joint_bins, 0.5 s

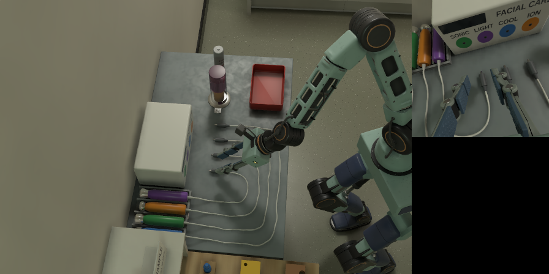R joints -114 -29 -116 131 -109 33 -73, 548 -140 74, 62 -27 -74, -40 -92 1, 42. Torso joints 284. Camera 736 630 1612, -9 -49 -87, -96 29 -6

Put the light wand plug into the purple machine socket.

121 112 122 127 110 139 138 53 128
